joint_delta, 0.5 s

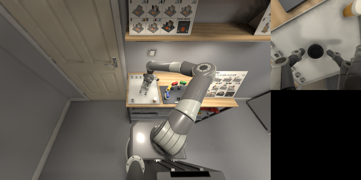R joints 43 73 64 99 127 -74 96, 614 12 74, -3 2 -100, -88 48 4, 73, tips 0 -49 176, 30 125 157, 0 47 178, -30 123 159. Torso joints 884. Base. Camera 11 156 901, 55 -1 -84, -1 -100 0

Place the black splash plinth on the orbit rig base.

R497504496498494505501499t500504500i500500500m500496500r500502498
